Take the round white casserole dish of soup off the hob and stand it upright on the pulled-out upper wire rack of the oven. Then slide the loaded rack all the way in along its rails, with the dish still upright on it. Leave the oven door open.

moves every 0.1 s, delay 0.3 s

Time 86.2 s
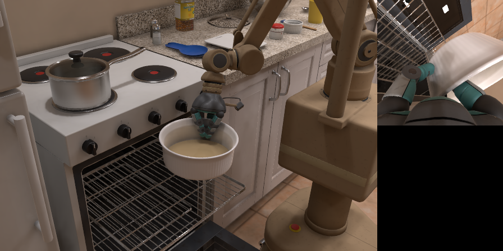C529 R513651507484590460471457414005t500478620i508505619m494504618e586526548

R492525493496520502500
R491523494496520502500
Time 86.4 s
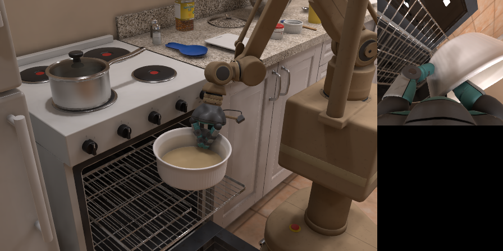C529 R512658504479590463459457420005t500478620i508505619m494504618e581531544

R491523494496520502500
R490523495496521503500
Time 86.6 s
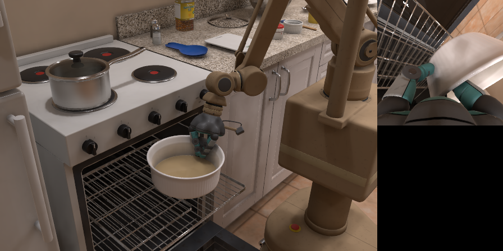C529 R510665503474590466448457426005t500478620i508505619m494504618e577536541

R489523495496521504500
R488523497497520504500
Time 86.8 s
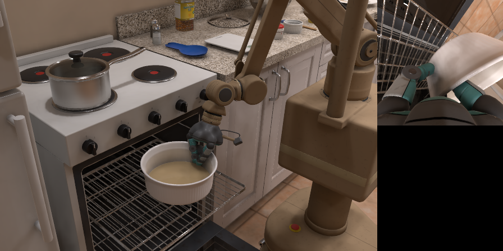C529 R508671501469590470437457435005t500478620i508505619m494504618e574541537

R488523497497520504500
R488523498497520504500
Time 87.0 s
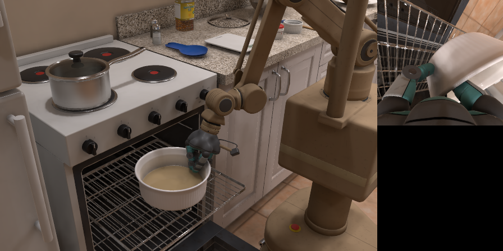C529 R505677500465590475428457445005t500478620i508505619m494504618e571546534

R489522499497519504500
R492519500498516504500
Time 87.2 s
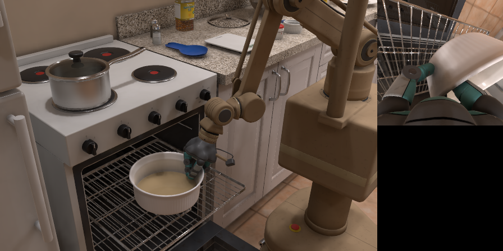C529 R502683499462590480421457456005t500478620i508505619m494504618e569552531

R495515500498513504500
R497509500498510504500
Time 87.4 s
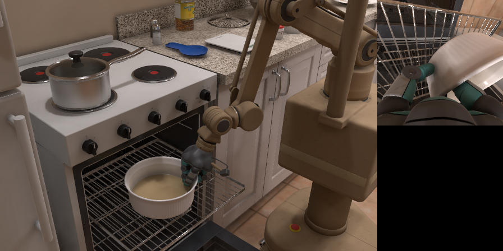C529 R500689499459590486416457468005t500478620i508505619m494504618e566558528

R498504501499506505500
R500500501499503505500
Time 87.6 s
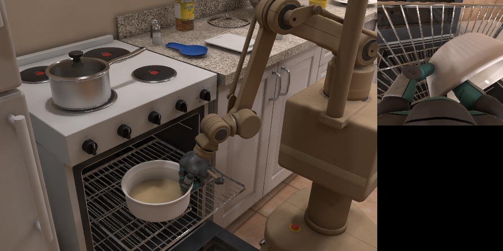C529 R498694499458590490412457478005t500478620i508505619m494504618e565563526

R501496501
hold
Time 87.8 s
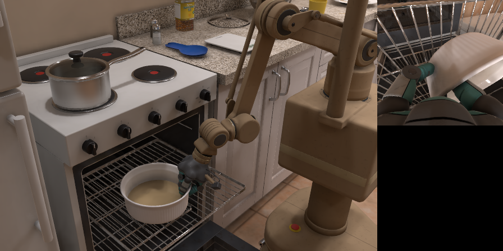C529 R497697499458590493411457484005t500478620i508505619m494503618e564566525

hold
hold
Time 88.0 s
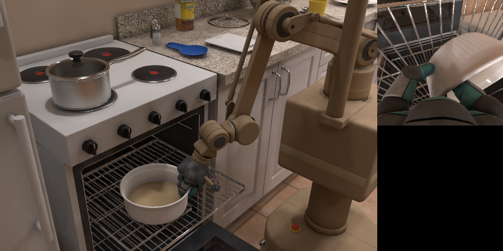C529 R497698499458590493411457485005t500478620i508505619m494504618e563568524

hold
hold
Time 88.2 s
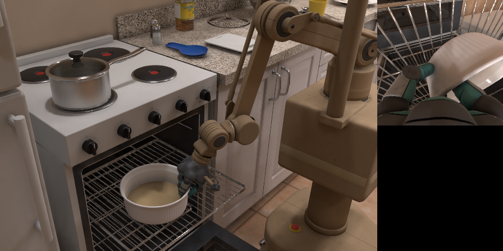C529 R497698499458590493411457485005t500478620i508505619m494503618e563568525

R502493501
hold
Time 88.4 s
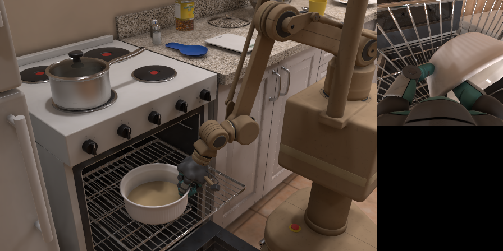C529 R497698499458590493411457485005t500478620i508505619m494503618e563568525

hold
hold
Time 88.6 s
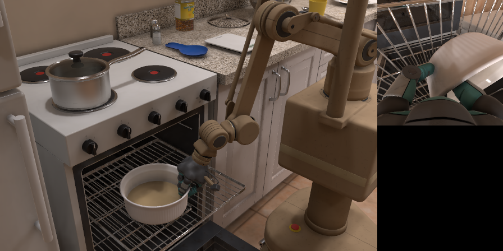C529 R497698499458590493411457485005t500478620i508505619m494504618e563568525

R501496500
R501497500
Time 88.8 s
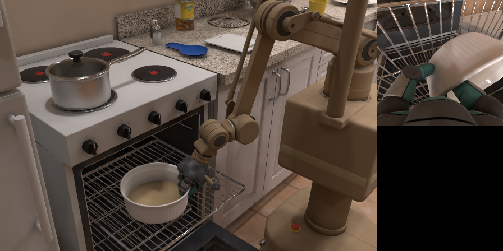C529 R497697499458590493411457485005t500478620i508505619m494503618e564567525

R501499501
R502501501
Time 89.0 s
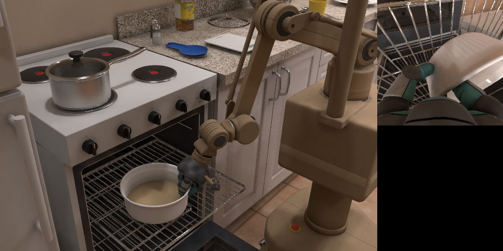C529 R497697499458590493411457485005t500478620i508505619m494504618e564567525

R502501501
R502501500
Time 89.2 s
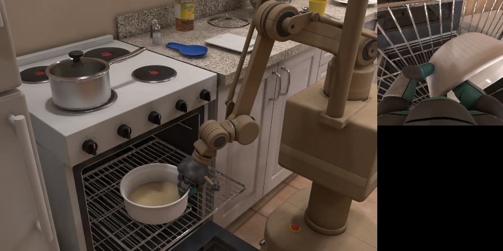C529 R497698499458590493411457485005t500478620i508505619m494503618e563568525

R501500500
R501501501
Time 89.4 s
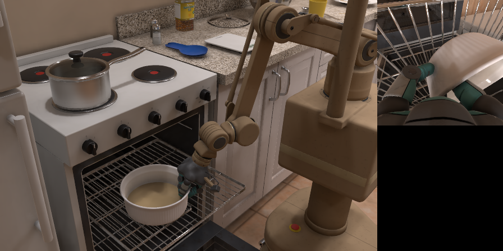C529 R497699499458590493411457485005t500477620i508505619m494503618e563569525

R501502501
R501495500500500502500
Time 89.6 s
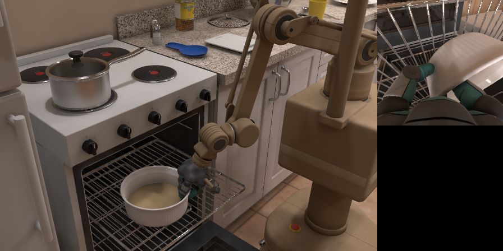C529 R497700499458590493411457485005t500478620i508505619m494503618e563570524

R501495500500500503500
hold
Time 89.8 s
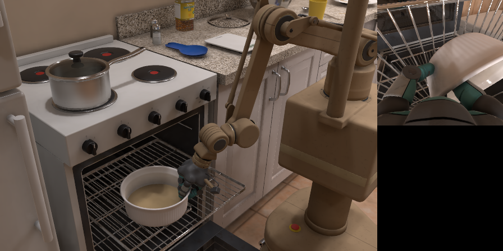C529 R497701499457590493411457485005t500478620i508505619m494503618e563570524

hold
hold
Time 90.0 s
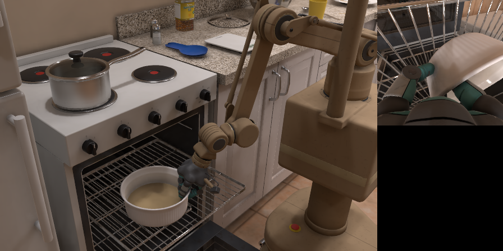C529 R497700499459591493410459485005t500478620i508505619m494503618e563570524

hold
R500499500499500503500t500524481m523487471
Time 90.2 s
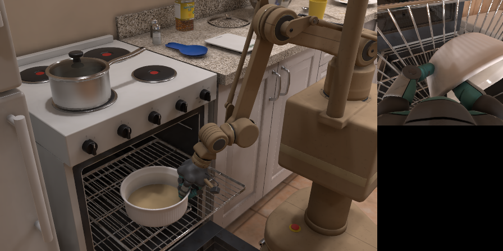C529 R497700499458591493411458485005t500478620i508505619m494503618e563570524

R500499500500500502500t500517488i484491483m514492485
R500499500500500502500t500497497i501501496m497502497
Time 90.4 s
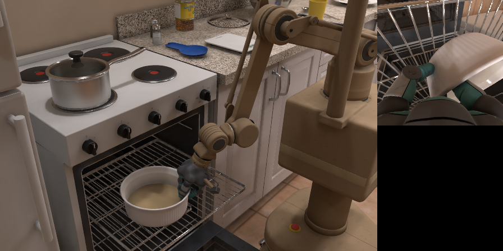C529 R497700499458591493410458485005t500478620i508505619m494503618e563570524

R501499500500500501500t500483500i520512501m478513502
R501499500500500500500t500481500i528516501m470517502
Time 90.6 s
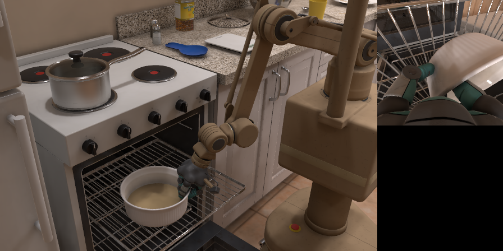C529 R497700499459591493410459485005t500478620i508505619m494503618e563570524

R500500500500500498500t500482501i529517500m468519501
R499500500500500497500t500492500i518511500m476514499
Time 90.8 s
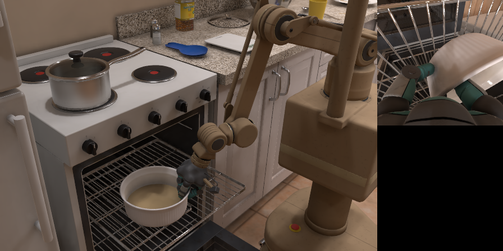C529 R496700499460591493410459485007t500477619i509505618m493504617e563570524

R500500500501500496500t500498500i508505500m490506500
R500500500501500497500m498501501
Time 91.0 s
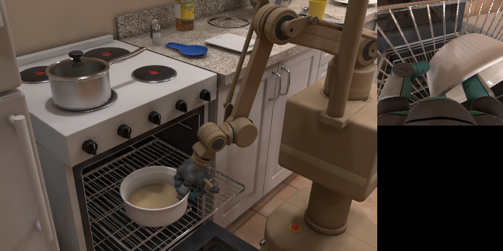C529 R497700499461592494409460485038t500464620i523513619m478513619e563570524

R500499500500500498500m502499502
R501494501500500498500
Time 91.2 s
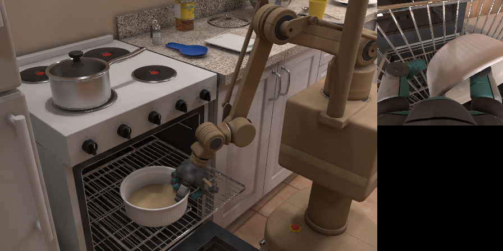C529 R496700499463593494408463485061t500459619i534520619m464521618e562570525

R502486501
R504476501
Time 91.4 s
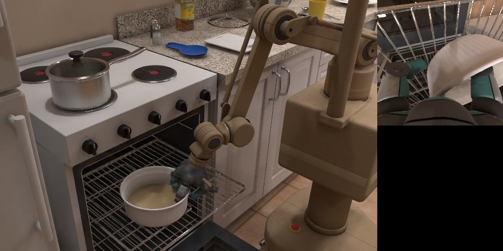C529 R496701499465594494408465485062t500459619i535520619m463522619e562570525

R506468501
R507462500
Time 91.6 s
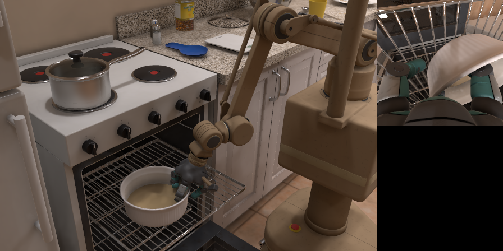C529 R497699499467594494407466485061t500459620i535520619m464521620e563569525

R509462498500502500500
R518473491500507498500
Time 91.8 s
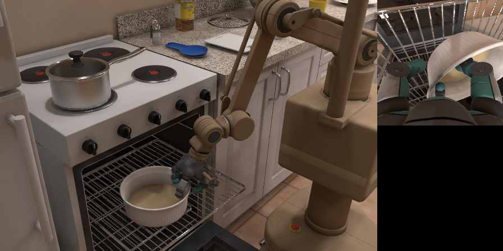C529 R498694499467594494407466485061t500459620i535520619m464521620e564565526

R527486484501513495500
R531495479501517493500
